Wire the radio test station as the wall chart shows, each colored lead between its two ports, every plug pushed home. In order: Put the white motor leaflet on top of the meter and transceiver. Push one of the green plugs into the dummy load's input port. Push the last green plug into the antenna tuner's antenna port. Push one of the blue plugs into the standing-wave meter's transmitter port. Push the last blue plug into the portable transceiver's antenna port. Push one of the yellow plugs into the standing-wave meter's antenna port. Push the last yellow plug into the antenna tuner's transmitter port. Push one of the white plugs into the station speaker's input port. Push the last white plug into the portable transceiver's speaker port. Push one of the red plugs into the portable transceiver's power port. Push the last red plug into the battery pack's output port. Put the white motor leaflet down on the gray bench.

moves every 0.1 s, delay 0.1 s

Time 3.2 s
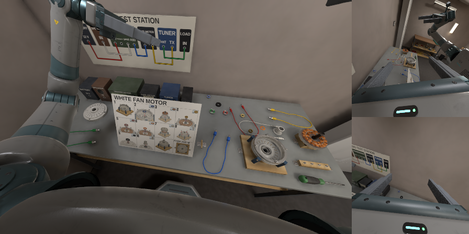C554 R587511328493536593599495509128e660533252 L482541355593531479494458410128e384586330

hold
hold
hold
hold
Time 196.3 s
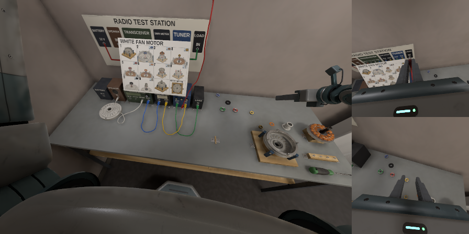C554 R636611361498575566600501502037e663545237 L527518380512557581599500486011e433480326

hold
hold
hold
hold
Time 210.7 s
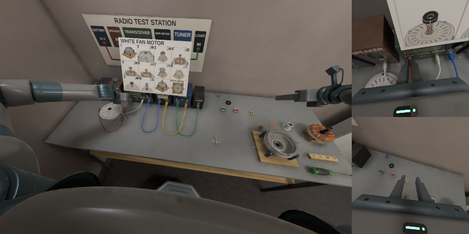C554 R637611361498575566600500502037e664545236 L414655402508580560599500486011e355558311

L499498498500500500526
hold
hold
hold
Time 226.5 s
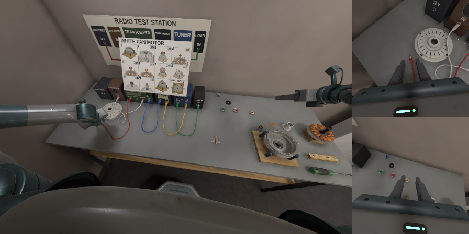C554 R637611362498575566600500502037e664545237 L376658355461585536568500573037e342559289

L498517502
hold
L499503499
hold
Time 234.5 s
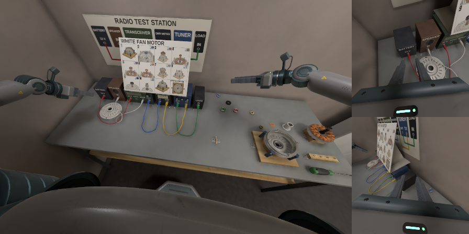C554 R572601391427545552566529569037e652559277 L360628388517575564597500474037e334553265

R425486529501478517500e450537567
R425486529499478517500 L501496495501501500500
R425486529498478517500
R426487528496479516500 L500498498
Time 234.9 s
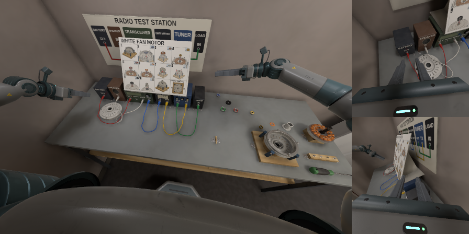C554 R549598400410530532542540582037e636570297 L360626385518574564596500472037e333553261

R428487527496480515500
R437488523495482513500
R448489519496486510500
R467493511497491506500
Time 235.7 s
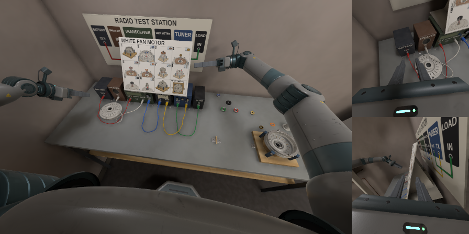C554 R524593410401515507514550586037e603574321 L360625385519574564596500472037e334553260

hold
hold
hold
R502499498
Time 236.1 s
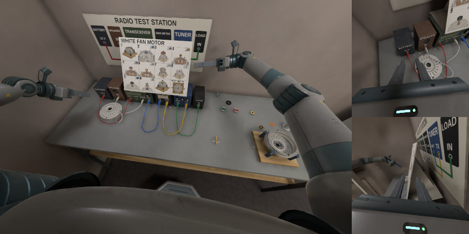C554 R524593410401515507514550586037e603574321 L360626385519574564596500472037e334553260

R503499498 L502498499
hold
R502499498
hold
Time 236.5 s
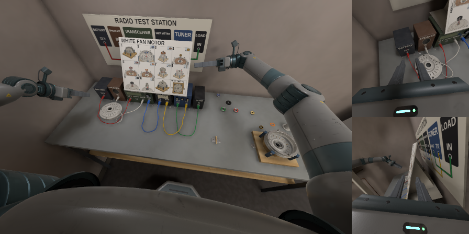C554 R525593410401515507514550586037e604574320 L360625385519574564596500472037e334553260

hold
R491501499500500501493
R481502500
R471504501
R465504501
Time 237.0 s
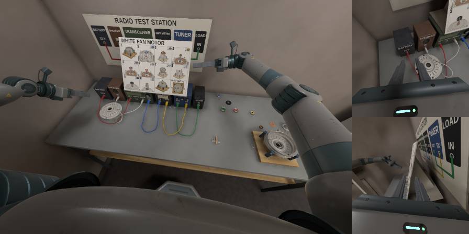C554 R520594410401515507513550585030e601575321 L360625385519574564596500472037e333553260

R463504501
R464504501
R467504501
R471504500
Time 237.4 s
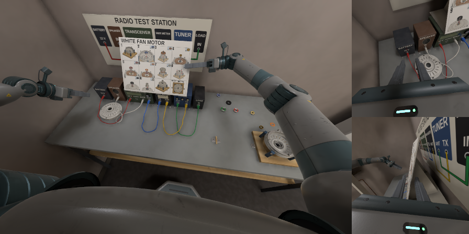C554 R509596411401515507513550586030e596577323 L360625385519574564596500472037e334553260

R480502500
R489501499
hold
hold
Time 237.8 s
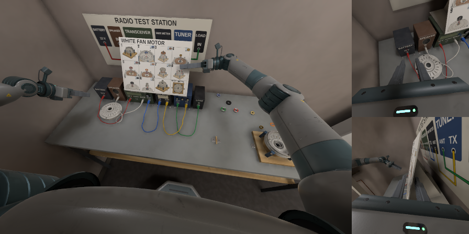C554 R504597411401515507513550585030e593577324 L360625385519574564596500472037e334553260

hold
R501498498500500500470
hold
hold
hold
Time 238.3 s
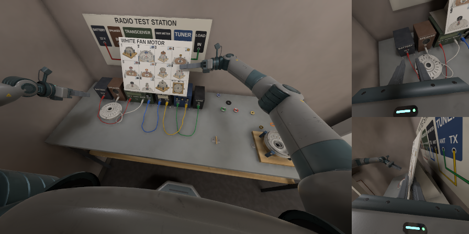C554 R504597411401515507513550585002e593577324 L360625385519574564596500472037e334553260

hold
hold
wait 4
R501486499e501489502
R501474499
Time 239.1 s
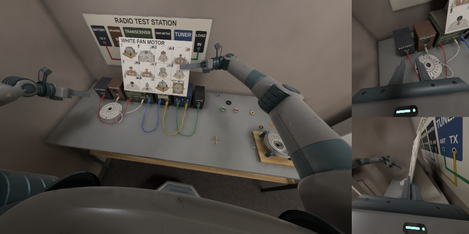C554 R504596411401515507513550585003e593577324 L360625385519574564596500472037e334553260

R501464498
R501461497 L501498498
R501471497
R501481498501500503500
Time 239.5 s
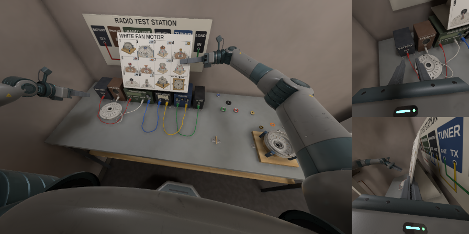C554 R504587411402517507514550585003e596570325 L360625385519574564596500472037e334553260

hold
hold
hold
hold
R505498486
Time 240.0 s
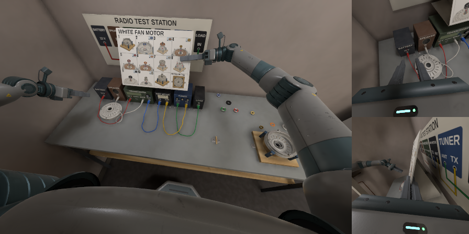C554 R504585411401516507514550586003e596570324 L360626385519574564596500472037e334553260

R509498473500500503500
R516498454
R522498439
R525498428
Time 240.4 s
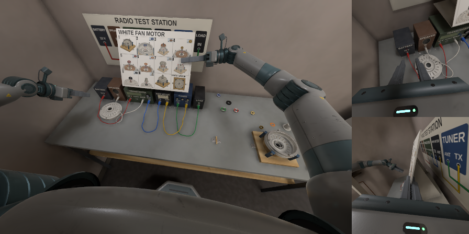C554 R507585403401515508514550585003e610573317 L360626385519574564596500472037e334553260

R526498423e565504454
R525499420e561500452
R525499420e556498451
R526499420500498501500e552500448
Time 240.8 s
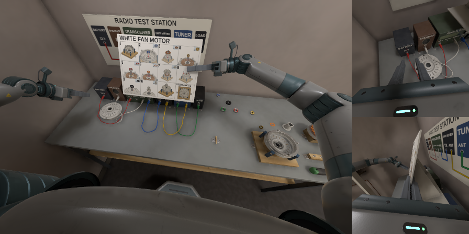C554 R514585381401514508514550585003e630573303 L360625385519574564596500472037e333553260

R527499420e548501446
R527499420e545502443
R526500420e541501442
R526501421e538500440
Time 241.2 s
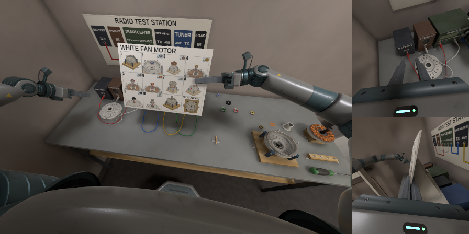C554 R522585358401515508514550585003e645572285 L360626385519574564596500472037e333553260

R525504423e534500439
R524515428e528504441
R521528436e522509446
R516543452e512519459
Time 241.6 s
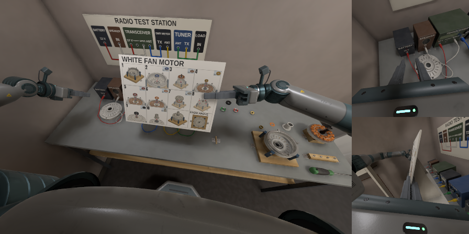C554 R529588335401515507514550585003e655572267 L360626385519574564596500472037e333553261

R511555468e504527472
R506562482e496532486
R503564492e492535494
R501557496e490533498
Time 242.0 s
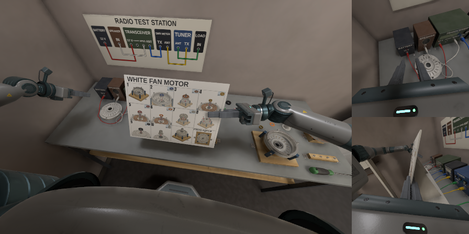C554 R532605326401514507513550585003e656579260 L360626385519574564596500472037e333553261

R500547497e491527500
R500530498e493518501
R500516498e496511500
Re498506500
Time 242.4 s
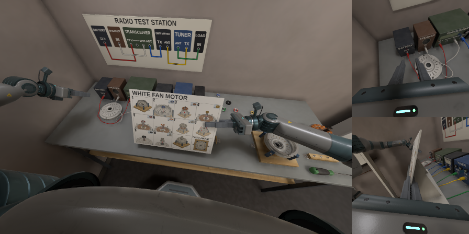C554 R532619325401515507513550585003e654586260 L360625385519574564596500472037e333553261

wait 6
R500498499
hold
hold
R500500499
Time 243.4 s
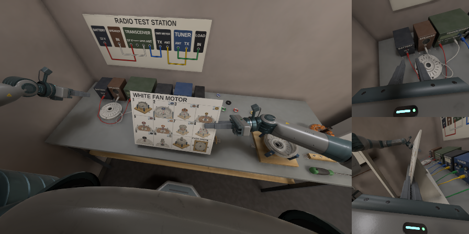C554 R532620325401515507513550585003e654586260 L360625385519574564596500472037e333553261

R500502499
R501504499
R501505499
R501506499
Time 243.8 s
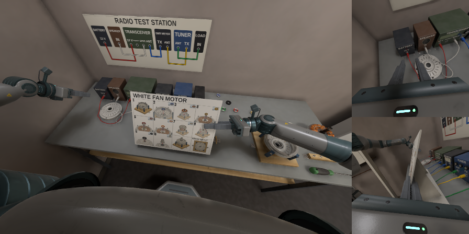C554 R532621325401515506513550585003e653587260 L360625385519574564596500472037e333553261

R501506499
R500507499
R500507499
R500507499
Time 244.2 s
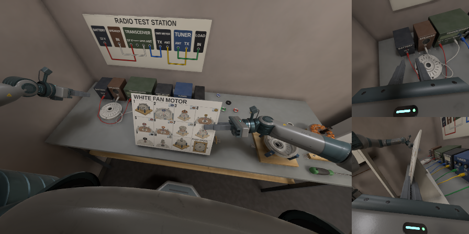C554 R532624325401515507513550585003e653588260 L360625385519574564596500472037e333553261

R501506499
R501506499
R501506499
R500507498
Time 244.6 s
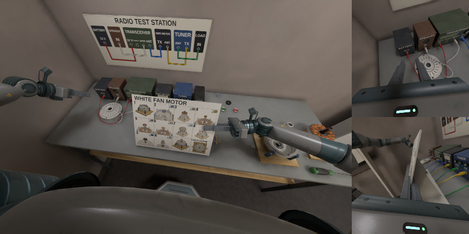C554 R532626325401514507513550586003e652590260 L360625385519574564596500472037e333553261

R501499499500500501500
hold
R500497499
hold
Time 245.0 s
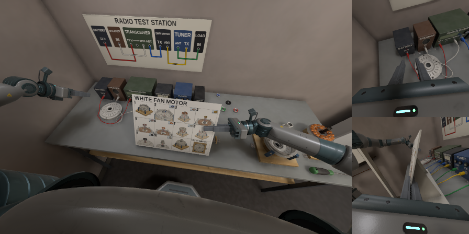C554 R532626325401513507512550586003e652590260 L360625385519574564596500472037e333553261

hold
hold
R501499499500500500534
R500499499500500499500
hold
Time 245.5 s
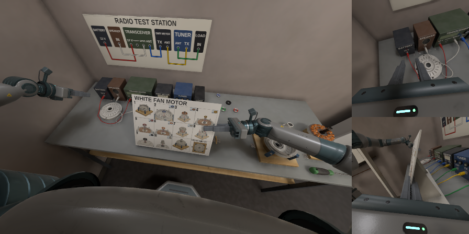C554 R532626325401514507513550586030e652590260 L360625385519574564596500472037e333553261

hold
hold
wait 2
R509498498
R520496498
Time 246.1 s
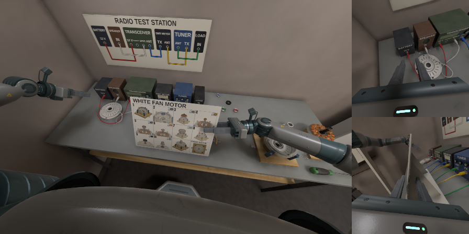C554 R532626325401514507513550586037e652590260 L360625385519574564596500472037e333553261

R536494497
R549492496
R558488493
R563483491
